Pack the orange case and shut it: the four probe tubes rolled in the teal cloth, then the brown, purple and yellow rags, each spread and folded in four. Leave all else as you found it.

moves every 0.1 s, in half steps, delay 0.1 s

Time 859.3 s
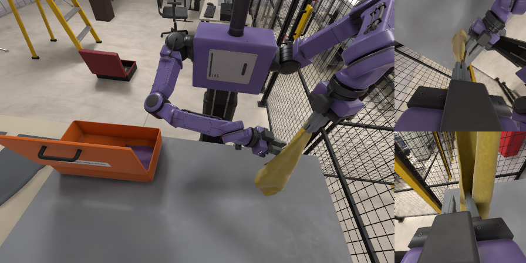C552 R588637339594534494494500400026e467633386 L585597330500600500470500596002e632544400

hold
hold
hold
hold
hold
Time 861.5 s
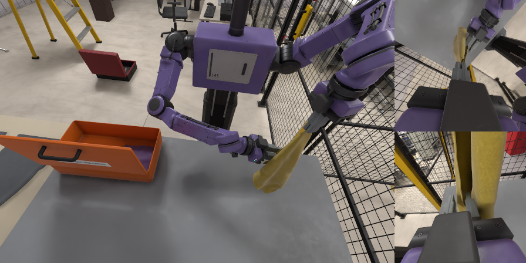C552 R586647339595531501501500400026e468641390 L585597330500600500470500596002e632544400

R491528500501492498500
R491528500501494498500
R492528503501494498500
R492528503499494497500
R492528503499494497500
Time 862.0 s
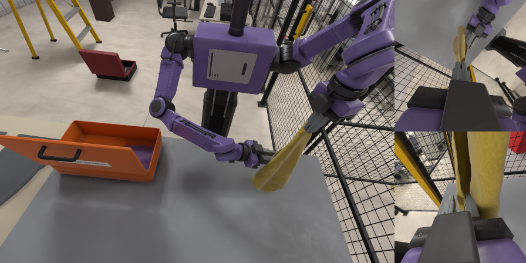C552 R584652339595530505506500400026e469643392 L585597330500600500470500596002e632544400

R493528501501494498500e508518511
R493526501
R495520502500496500500
R496512503
R499508502
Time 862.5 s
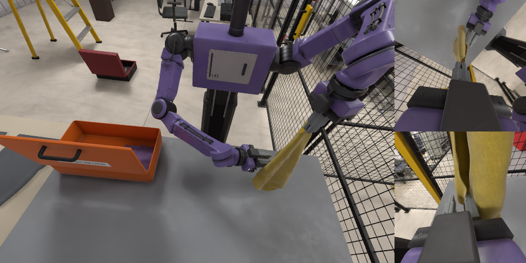C552 R583658340595529509510500400026e471646393 L585597330500600500471500596002e632544400

R499504502
hold
hold
hold
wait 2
R497502496500500500497
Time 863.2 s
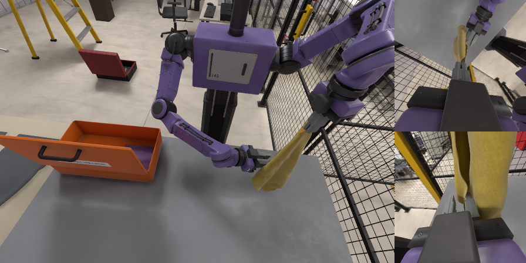C552 R583659340595529509510500400026e471647394 L585597330500600500471500596002e632544400

R494506495500500500494
R490508493
R490508493
R493506497
R496502498
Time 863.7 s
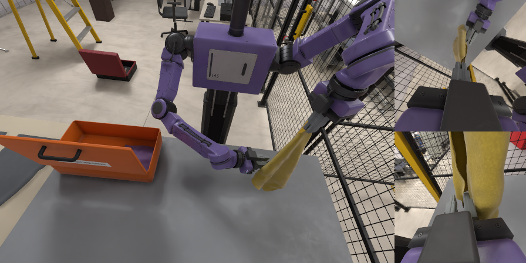C552 R581660338595529509510500400020e470647394 L585597330500600500471500596002e632544400

hold
R500500500500500500489
hold
R500500500500500500492
hold
